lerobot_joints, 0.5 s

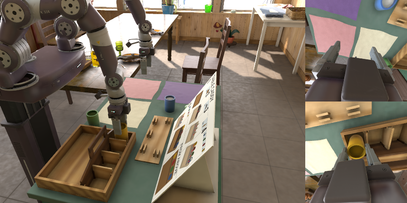R joints -14 32 41 94 0 13 17, 394 -103 955, 1 0 -100, -4 -100 0, 55. L joints 18 30 18 108 0 25 -18, 409 301 1048, 0 0 -100, 0 -100 0, 94. Torso joints 862. Base. Camera 695 -816 1538, -19 83 -52, 98 21 -2
{"right_j1.pos": -14.4, "right_j2.pos": 31.7, "right_j3.pos": 40.7, "right_j4.pos": 94.4, "right_j5.pos": -0.2, "right_j6.pos": 12.7, "right_j7.pos": 16.7, "right_grip.pos": 58, "left_j1.pos": 17.8, "left_j2.pos": 29.9, "left_j3.pos": 17.7, "left_j4.pos": 107.7, "left_j5.pos": 0.0, "left_j6.pos": 24.7, "left_j7.pos": -17.8, "left_grip.pos": 100, "t1.pos": 861.7, "forward.pos": 0.0, "left.pos": 0.0, "turn_left.pos": 0.0}

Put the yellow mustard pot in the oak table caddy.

{"right_j1.pos": -14.4, "right_j2.pos": 33.9, "right_j3.pos": 41.2, "right_j4.pos": 92.9, "right_j5.pos": -0.2, "right_j6.pos": 11.4, "right_j7.pos": 16.7, "right_grip.pos": 52, "left_j1.pos": 17.8, "left_j2.pos": 29.9, "left_j3.pos": 17.7, "left_j4.pos": 107.7, "left_j5.pos": 0.0, "left_j6.pos": 24.7, "left_j7.pos": -17.8, "left_grip.pos": 100, "t1.pos": 861.7, "forward.pos": -0.2, "left.pos": 0.0, "turn_left.pos": 0.0}
